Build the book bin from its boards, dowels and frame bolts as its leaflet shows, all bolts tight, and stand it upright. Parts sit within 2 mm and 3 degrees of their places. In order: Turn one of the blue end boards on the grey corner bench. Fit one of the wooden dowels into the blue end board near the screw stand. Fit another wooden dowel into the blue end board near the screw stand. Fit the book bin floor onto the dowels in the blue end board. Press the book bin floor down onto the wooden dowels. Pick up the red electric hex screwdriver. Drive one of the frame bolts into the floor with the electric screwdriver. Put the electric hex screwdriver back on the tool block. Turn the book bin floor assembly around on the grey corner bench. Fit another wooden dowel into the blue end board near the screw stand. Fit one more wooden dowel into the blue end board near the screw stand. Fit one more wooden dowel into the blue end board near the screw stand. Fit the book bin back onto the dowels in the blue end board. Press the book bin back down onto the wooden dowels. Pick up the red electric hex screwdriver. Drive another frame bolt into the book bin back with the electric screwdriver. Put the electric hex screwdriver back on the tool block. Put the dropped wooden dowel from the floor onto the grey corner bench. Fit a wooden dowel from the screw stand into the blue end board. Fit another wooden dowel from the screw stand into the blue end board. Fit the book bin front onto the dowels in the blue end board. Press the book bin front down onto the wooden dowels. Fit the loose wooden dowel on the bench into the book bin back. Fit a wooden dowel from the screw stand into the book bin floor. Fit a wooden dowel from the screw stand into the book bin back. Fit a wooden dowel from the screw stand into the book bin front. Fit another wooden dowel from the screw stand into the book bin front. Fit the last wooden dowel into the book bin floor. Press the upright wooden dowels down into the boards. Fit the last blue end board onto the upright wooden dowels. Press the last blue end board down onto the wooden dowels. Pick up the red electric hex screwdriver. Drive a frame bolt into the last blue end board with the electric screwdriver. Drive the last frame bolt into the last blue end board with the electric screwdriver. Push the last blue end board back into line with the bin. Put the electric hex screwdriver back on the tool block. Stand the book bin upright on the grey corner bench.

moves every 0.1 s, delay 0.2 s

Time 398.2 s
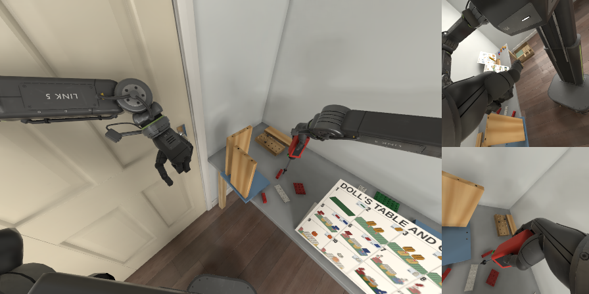C547 R572607355502600501512499599036t514518604i517567606m502566607r488565603l477558592e615541276 L474589311500600501418500557000t562427557i517465553m503457556r492468549l483469546e395530289

B484513500
B493505500
hold
hold
hold
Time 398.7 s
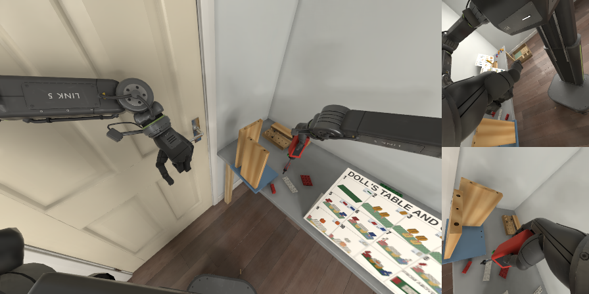C547 R573607356502600501512499599036t514518604i517567606m502566607r488565603l477558592e616541276 L474589312501600501418500557000t562427557i517465553m503457556r492468549l483469546e396530290

hold
hold
hold
hold
hold
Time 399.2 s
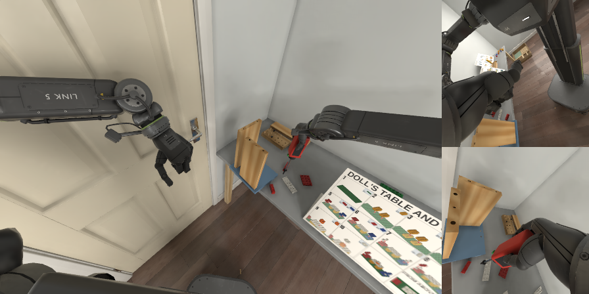C547 R572607355502600501512499599036t514518604i517567606m502566607r488565603l477558592e614541275 L473589311500600501418499557000t562427557i517465553m503457556r492468549l483469546e394530288

hold
hold
hold
Lt502505504i500504507m500504507r500503510l501503508
Lt503518518i500501532m502500533r499492540l498496532
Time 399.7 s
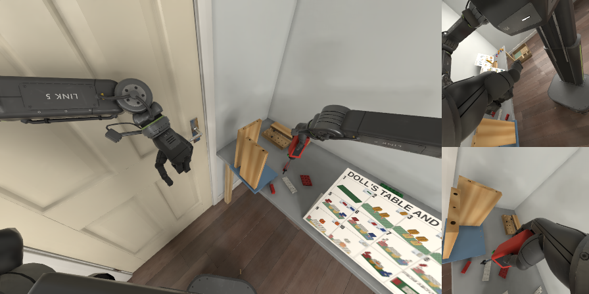C547 R572608355502600501512499599036t514518604i517567606m502566607r488565603l477558592e614541275 L473589311500600501418499557000t562427557i517465553m503457556r492468549l483469546e394530288

Lt495533532i501472550m502475548r496463552l493470545
Lt476546539i501461543m501465540r497455540l490461538
Lt451553532i500459522m500464519r499461517l497453515
Lt455542519i500468504m498479504r500473502l503469498
Lt469535504i500478499m499481500r501483500l503480493
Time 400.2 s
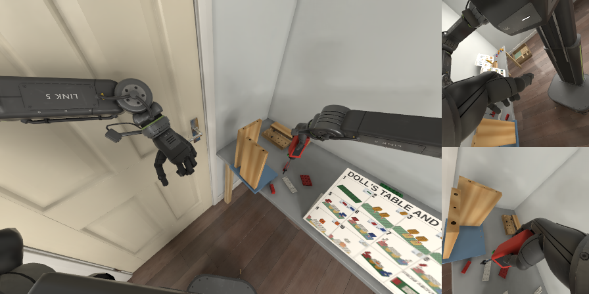C547 R572608355502600501512499599036t514518604i517567606m502566607r488565603l477558592e614541275 L473589311500600501418499557001t559457587i518447602m505442602r489442600l472449592e394530289

Lt489521498i500486498r500488499l501488495
Lt495513496i500494498m500490499r500493499l501492496
Lt498506498m500496500r500495500
R499500497 L501499499r500497500
R495514487498500504500 L511497504498496498500
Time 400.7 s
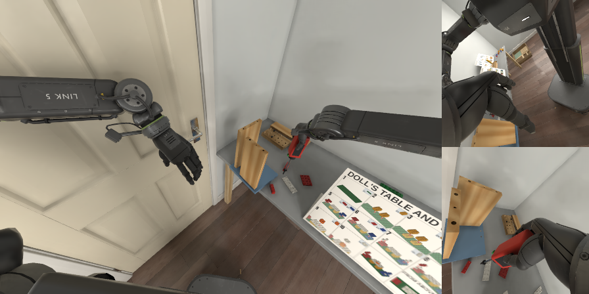C547 R572608355502600501512499599036t514518604i517567606m502566607r488565603l477558592e614541275 L474589311500600501418499557081t514508604i518411604m503412605r490413602l476415587e394530289

R489530475497500509500 L523493510496492495500
R483541467495499514500 L534491515495489492500
R479544463494499516500 L539489520495487491500
R474543462494499518500 L542488522495486490500
R471540460494499520500 L544485524495485489500
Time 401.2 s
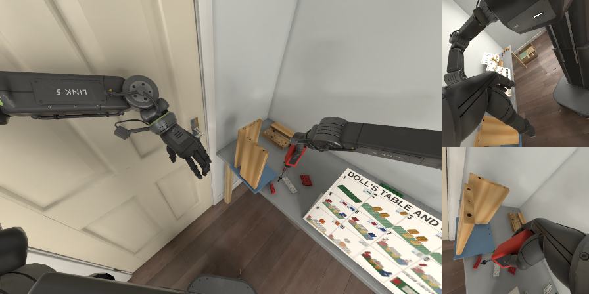C547 R570614350496600498512502599036t514518604i517567606m502566607r488565603l477558592e617546273 L479588313503600498415504552081t513511603i518414605m503410605r490410602l476412586e398529292

R466534460494499521500 L545483525495484488500
R464527460494499522500 L546480525495483487500
R461520462494499523500 L545478525495483486500
R461515465494499523500e501519495 L544477524495482486500
R461509467495499523500e500517496 L541475523495483486500
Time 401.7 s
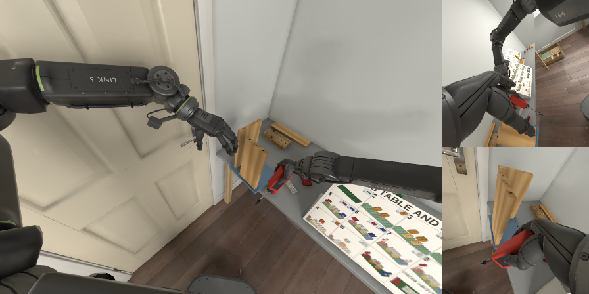C547 R555633332465593488508515599036t513518604i517567606m502566607r488565603l477558592e620557269 L500581325521597492407522530081t513511603i518414605m503410605r490410602l476412586e407529300

R461503470496499523500 L539473522495483486500
R462497473496499524500 L535471522495483485500
R463493475496499524500 L533470521495483485500
R464489478496499524500 L530469520495483486500
R465486480497500524500 L528467519495484486500
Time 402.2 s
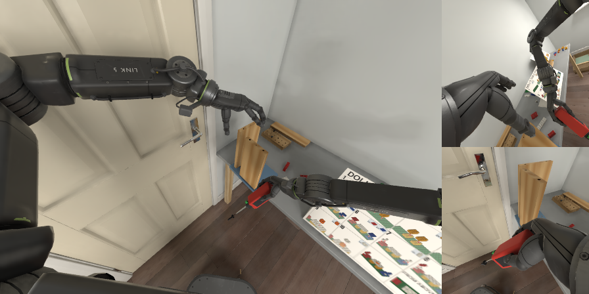C547 R537637318436575481499524597036t513518604i517568606m502566607r488565603l477558592e620565265 L518570336542591492409542504081t513511603i518414605m503410605r490410602l476412586e415530306

R466482483497500524500 L525466518495484486500
R468480484498500524500 L522466518495484486500
R471476487498500524500 L519466517494485486500
R473475489498501524500 L517465516494485486500
R475472491499501524500 L514464515494486486500
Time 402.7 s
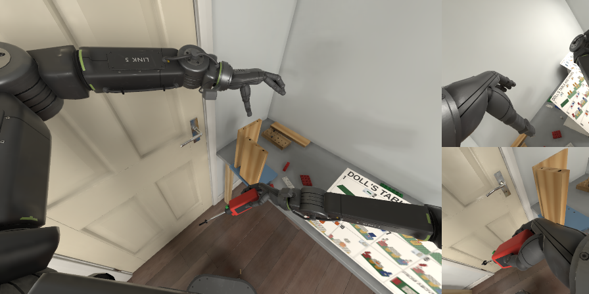C547 R521630310415547477489527596036t513518604i517568606m502566607r488565603l477558592e620574262 L531556345560580497422558479081t513511603i518413605m503410605r490410602l476412586e421529308

R477471493499502524500 L511465514494486487500
R480469495499502524500 L508465514493486487500
R483468496499502524500 L507465513493486487500
R486467498500502524500 L504465512493487486500
R489467499500503524500 L502466511493487487500
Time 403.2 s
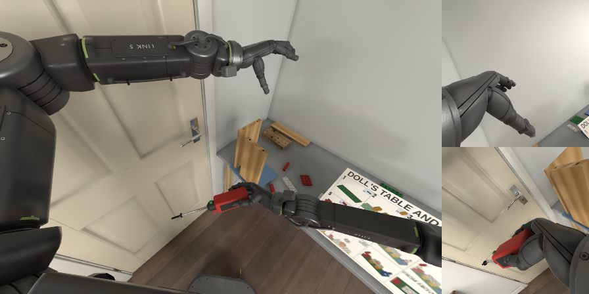C547 R511618307404514478481524595036t513518604i517567606m502566607r488565603l477558592e618584258 L538541353574567504441569458081t513511603i518413605m503410605r490410602l476412586e425526308

R492467501500503523500 L499467510493488487500
R494467502501504523500 L498467509493488487500
R497466504501504524500 L496467508493489487500
R500467505501505524500e488521494 L495468508493489488500
R504467505501505524500e488519494 L493469507493489488500
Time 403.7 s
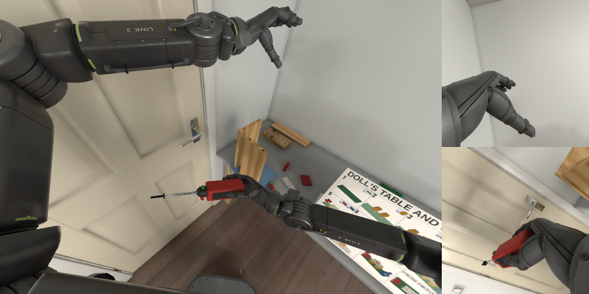C547 R506604307403483481478518596036t513518604i517568606m502566607r488565603l477558592e615592256 L539527358584553512462572442081t513511603i518413605m503410605r490410602l476412586e426523308

R506468506501505523500 L491469506493489488500
R509469506502506523500 L490469504493490488500
R511470507502507523500 L489470504493490488500e500490494
R514472508502507523500 L487471503493490488500e499493495
R517473508502507523500 L486472502493491488500e498497497
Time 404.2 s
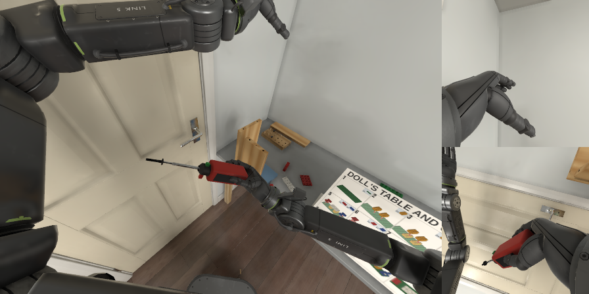C547 R509587310415449487481508598036t513518604i517567606m502566607r488565603l477558592e610600253 L537512363590538522488569429081t513511603i518413605m503410605r490410602l476412586e426519306

R520475508502508522500 L485472501493491488500
R522477508501509522500 L484473501493491488500
R524480507501509522500 L483474500494491489500
R526482507502509522500 L483475499494492489500
R528483507502510522500 L482475497494492489500
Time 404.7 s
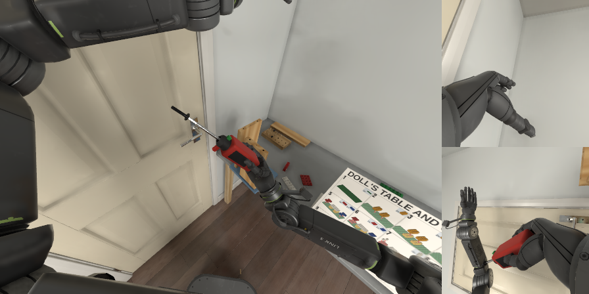C547 R517575315436424494491500600036t513518604i517567606m502566607r488565603l477558592e606606251 L531499364592524532511561422081t513511603i518412605m503410605r490410602l476412586e425516303

R529485506502511521500 L481476497494492489500e495501499
R531488506502511521500 L481477496494493489500
R532491505502512521500 L480478496494493489500
R534494504502512521500 L479479495494493489500
R535497502502513520500 L479479494494493489500
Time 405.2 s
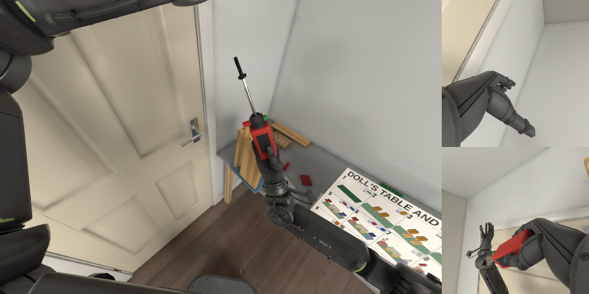C547 R529569318459409499505497600036t513518604i517567606m502566607r488565603l477558592e600611249 L524489365591514540528551419081t513511603i518412605m503410605r490410602l476412586e423515302

R535499501501513520500 L479480493495493490500
R534501500501513519500 L480481493495494490500
R524501500501509514500 L485487494497495493500
R512500500 L491493496
hold
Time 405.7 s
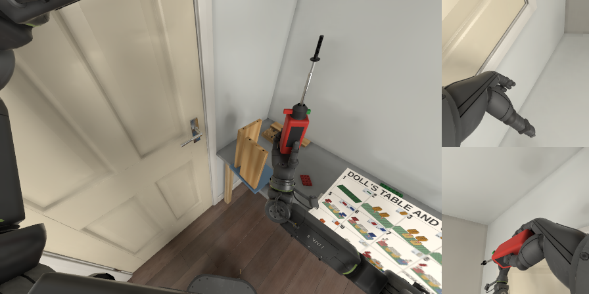C547 R547567320491400502526499597036t513518604i517567606m502566607r488565603l477558592e594617246 L514479363587502549545537419081t513511603i518412605m503410605r490410602l476412586e420513300

L499499499
hold
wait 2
R500498498
L500498497
hold
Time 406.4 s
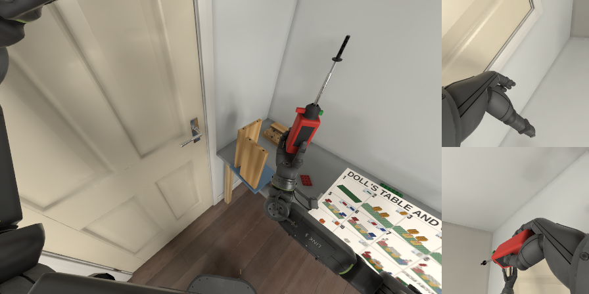C547 R551568321498400501530501595036t513518604i517567606m502566607r488565603l477558592e593618246 L512478363586500551548534419081t513511603i518412605m503410605r490410602l476412586e419513299

hold
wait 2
R499499499 L499501498
R499502499e501502503 L499503498e500501499
R499505498e501506503 L499506498e500505499
R500509498e501511502 L499510498e501510499
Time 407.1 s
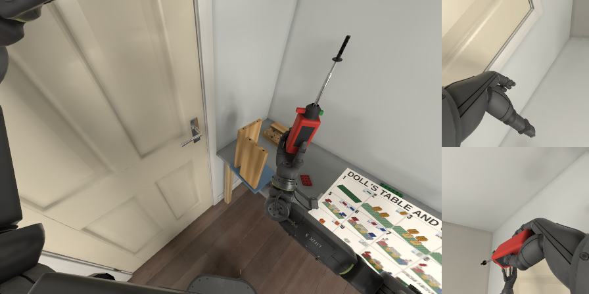C547 R551568321498400501530501595036t513518604i517567606m502566607r488565603l477558592e593618246 L512478362586500551548534419081t513511603i518412605m503410605r490410602l476412586e420513299

R500513498e500515501 L500514498e501515500
R500517499e500519501 L500518498e501519500
R499521499e499523501 L500522498e501523501
R499525499e499525501 L499525498e500526501
R499528499e499526501 L499528498e499529502
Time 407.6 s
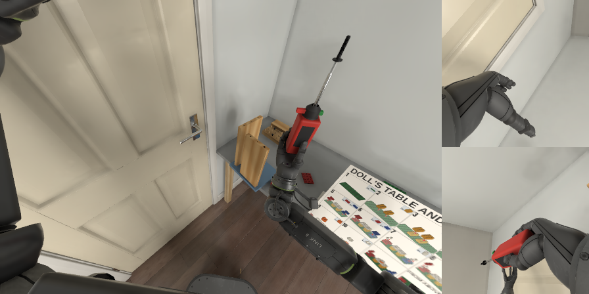C547 R551568321498400501530501595036t513518604i517567606m502566607r488565603l477558592e593616246 L512478362586500551548534419081t513511603i518412605m503410605r490410602l476412586e419511299

R500530499e499526500 L499530498e499530502
R500527499e499526501 L500528498e500528502
R500526498e499526501 L500527499e500527501
R500524498e500526501 L500526499e501526501
R500524498e500526501 L500525498e501526501
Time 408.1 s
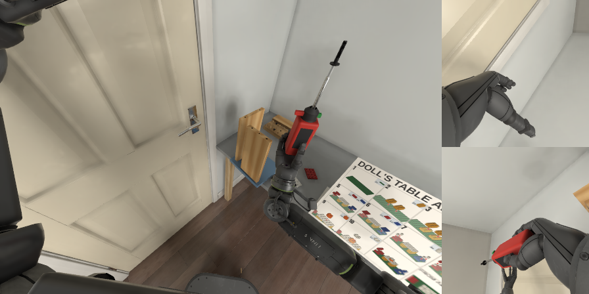C547 R551569321498400501530501595036t513518604i517567606m502566607r488565603l477558592e593617246 L512479362586500551548535420081t513511603i518412605m503410605r490410602l476412586e419513299

R500524499e500526501 L499525498e501526501
R500525499e499526501 L499525498e500527501
R499524499e499526501 L499525498e501526501
R499522499e500525502 L500524498e501525500
R499523499e500525501 L500525498e501526501
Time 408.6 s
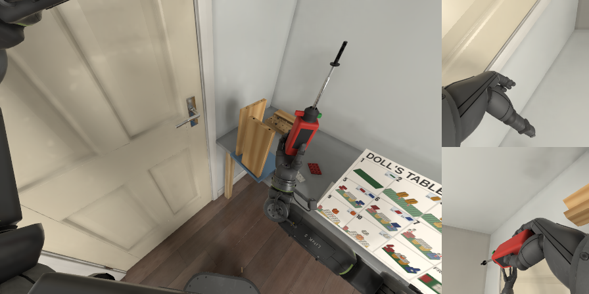C547 R551570321498400501530501595036t513518604i517567606m502566607r488565603l477558592e593616246 L512479362586500551548535419081t513511603i518412605m503410605r490410602l476412586e419512299

R500523498e500525501 L500524498e501526501
R500524498e500526501 L500524499e501526501
R500525499e500526501 L499525499e501527500
R500524499e499527501 L499525498e500527500
R500525499e499527501 L499527498e500527501
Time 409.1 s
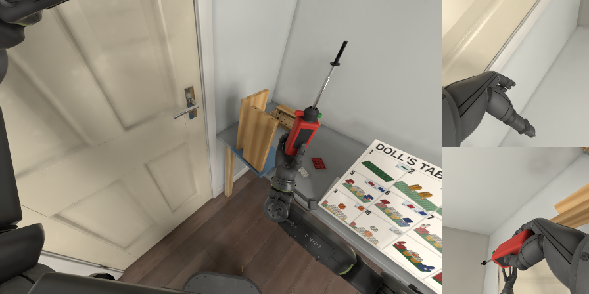C547 R551569321498400501530501595036t513518604i517567606m502566607r488565603l477558592e593616246 L512479362586500551548534419081t513511603i518412605m503410605r490410602l476412586e419512299

R500525499e499526501 L500526498e501527501
R499525499e500526501 L500525498e501526501
R499523499e500526501 L500524498e501526501
R500524499e500526501 L499525499e500527501
R500524498e500526501 L499525499e500527501
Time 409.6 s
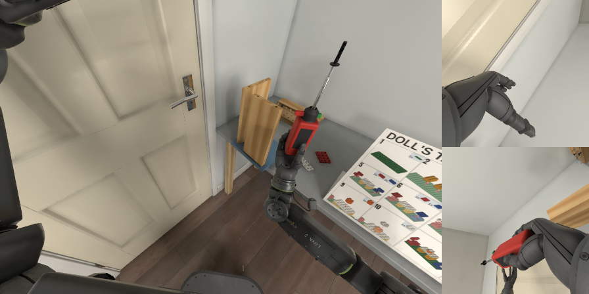C547 R551570321498400501530501595036t513518604i517567606m502566607r488565603l477558592e593616246 L512479362586500551548534419081t513511603i518412605m503410605r490410602l476412586e419512299

R500524499e500526501 L499525499e501526500
R499524499e499526501 L500525498e501526500
R500524499e499526501 L500525498e501526500
R500525499e500526501 L500525498e501527501
R500525499e500526501 L500526498e501527501
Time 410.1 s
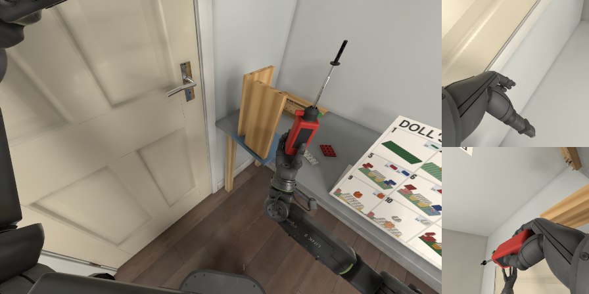C547 R551569321498400501530501595036t513518604i517567606m502566607r488565603l477558592e593616246 L512479362586500551548535419081t513511603i518412605m503410605r490410602l476412586e419512299

R499525499e500526501 L500526498e500527501
R499524498e499526501 L500526499e500526501
R500524498e499526500 L499525499e500526501
R500523499e500525501 L499524499e500526500
R500523499e500526501 L499524498e500526500
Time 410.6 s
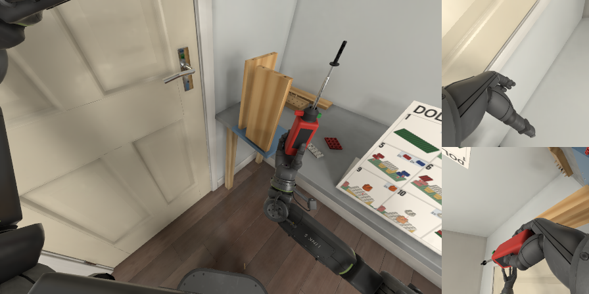C547 R551569321498400501530501595036t513518604i517567606m502566607r488565603l477558592e593616246 L512480362586500551548535419081t513511603i518412605m503410605r490410602l476412586e419512299

R500523499e500526501 L500524498e501526500
R500524499e499526501 L500525498e501527501
R500525499e499526501 L500525499e501526501
R499525499e499526501 L500525499e500526501
R499524499e500526501 L499525499e500526500
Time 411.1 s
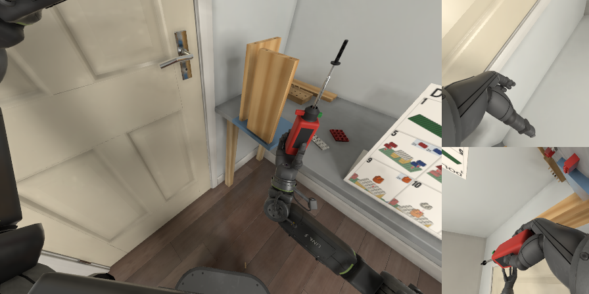C547 R551569321498400501530501595036t513518604i517567606m502566607r488565603l477558592e593616246 L512479362586500551548534419081t513511603i518412605m503410605r490410602l476412586e419512299

R500522499e500526502 L499523498e501525500
R500519499e500526502 L499520498e502524499
R500515499e500522502 L500516498e502520499
R500511499e500516501 L500512498e502515500
R499507499e500510501 L500508499e501510500
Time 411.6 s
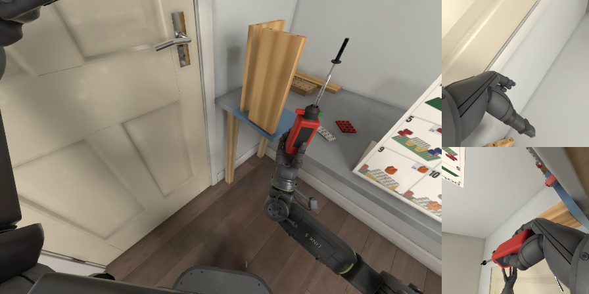C547 R551568321498400501530501595036t513518604i517567606m502566607r488565603l477558592e593616246 L512478362586500551548534419081t513511603i518412605m503410605r490410602l476412586e419512299

Re500505501 L499504499
hold
hold
R500499499
hold
hold
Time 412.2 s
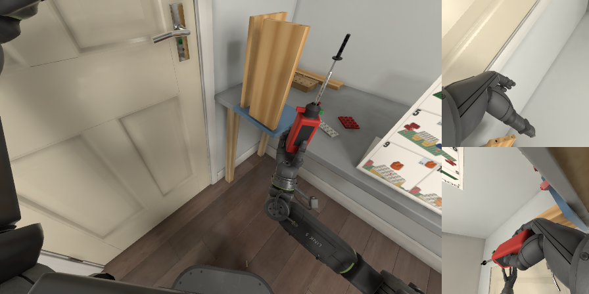C547 R551567321498400501530501595036t513518604i517567606m502566607r488565603l477558592e593617247 L512477363586500551548534419081t513511603i518412605m503410605r490410602l476412586e420512299

R500500499
R500502499 L500503498
R500506499e499507500 L500507498e500508501
R500510499e499513501 L500511499e501513501
R500515499e499518501 L500516499e501518500
R500519499e500521501 L500520499e501522500
R499524499e500524501 L499524498e500525501
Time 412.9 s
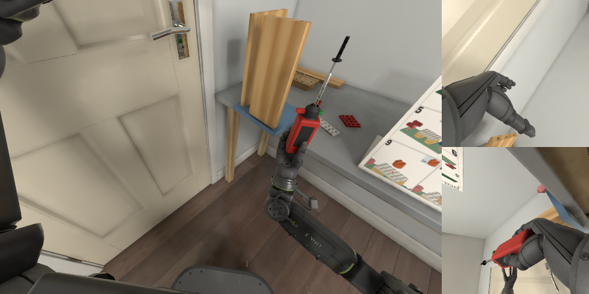C547 R551568321498400501530501595036t513518604i517567606m502566607r488565603l477558592e593617246 L512478363586500551548534419081t513511603i518412605m503410605r490410602l476412586e419512299

R499528499e499526500 L499528498e499528502
R499530499e499526500 L499531499e499529502
R500527499e499526500 L500529499e500528502
R500526499e499526500 L500528499e500527501
R500524499e499526500 L500525498e500527501
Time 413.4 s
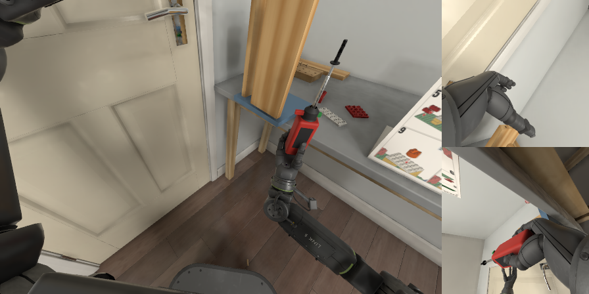C547 R551569321498400501530501595036t513518604i517567606m502566607r488565603l477558592e593616246 L512479362586500551548535420081t513511603i518412605m503410605r490410602l476412586e419512299

R500523499e500525501 L500524498e501526500
R500523499e500526501 L500524499e501526500
R500524499e500526501 L500525499e501526500
R500526499e499526501 L500526499e500527501
R500525499e499526501 L499525499e500526501
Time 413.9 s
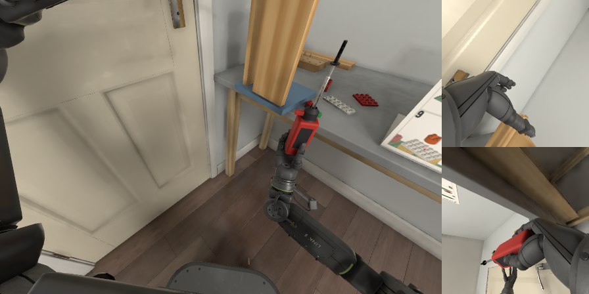C547 R551569321498400501530501595036t513518604i517567606m502566607r488565603l477558592e593616246 L512479363586500551548535419081t513511603i518412605m503410605r490410602l476412586e419512299

R500523499e500526501 L499524499e500526500
R500524499e500526501 L500525499e500527500
R500524500e500526501 L500525498e501527501
R500525500e499526501 L500526498e500527501
R500524499e499526501 L500526499e500526501
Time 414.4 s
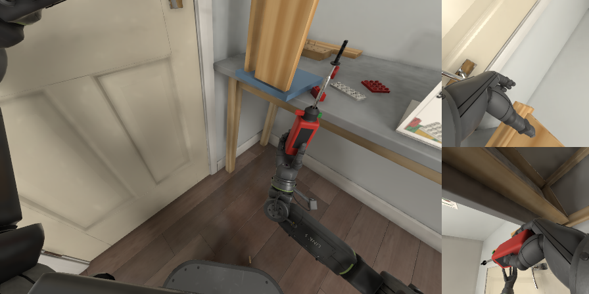C547 R551569321498400501530501595036t513518604i517567606m502566607r488565603l477558592e593616246 L512479363586500551548535419081t513511603i518412605m503410605r490410602l476412586e419512299

R499524499e499526501 L500525499e500526500
R499525499e499526501 L500525499e500526501
R500524499e500526501 L499525499e500526500
R500524499e500526500 L499526499e500527501
R500523499e500526501 L499524499e500526500
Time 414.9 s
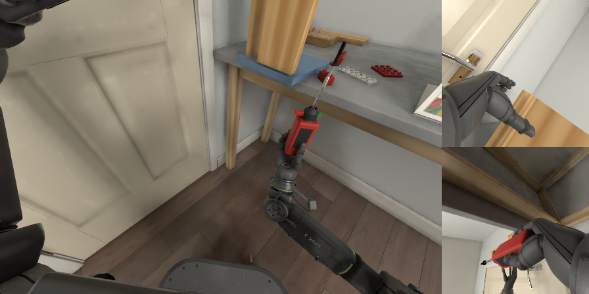C547 R551570321498400501530501595036t513518604i517567606m502566607r488565603l477558592e593616246 L512479363586500551548535419081t513511603i518412605m503410605r490410602l476412586e419512300

R500524500e499526501 L500524499e501526501
R500524500e499526501 L500525499e501526501
R500524499e500526501 L500525498e500526501
R500524499e500526501 L500525498e500526500
R500524499e500526501 L500525499e500526500
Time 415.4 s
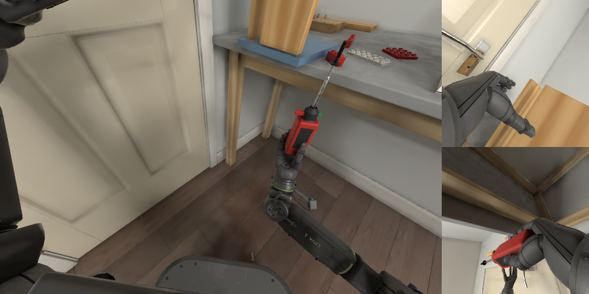C547 R551569321498400501530501595036t513518604i517567606m502566607r488565603l477558592e593616246 L512479363586500551548534419081t513511603i518412605m503410605r490410602l476412586e419512300

R500524499e499526501 L500525499e500526501
R500524499e499526501 L500524499e500526501
R499525499e499526500 L499525499e500527501
R499524500e499526501 L499525499e500526501
R500523500e500525501 L500525499e500526500
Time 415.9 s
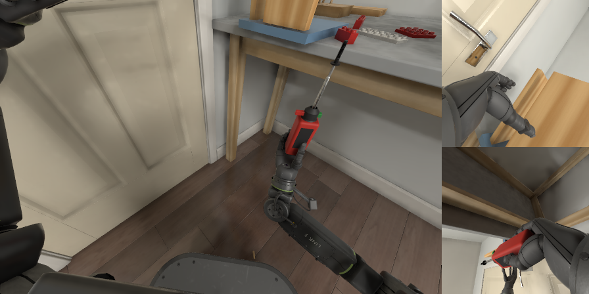C547 R551569321498400501530501595036t513518604i517567606m502566607r488565603l477558592e593616246 L512479363586500551548535419081t513511603i518412605m503410605r490410602l476412586e419512300

R500521500e500525501 L500522499e501524500
R500518499e501525501 L500518499e502522499
R500513499e500520501 L500514499e502518499
R500508499e500513501 L500509499e501512499
Re500506501
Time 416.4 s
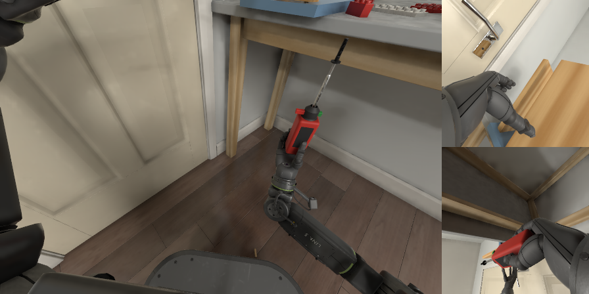C547 R551568321498400501530501595036t513518604i517567606m502566607r488565603l477558592e593616247 L512478363586500551548534419081t513511603i518412605m503410605r490410602l476412586e419512299

L499501499
hold
hold
R494499520 L501500509t500489502i500506501m500506500r500506500l501504502
R488499541 L503500520t500484502i500511501m500511500r500511500l501508504
R484499557500501501500 L505501528t500484501i500511500m500511500r500511500l501508504
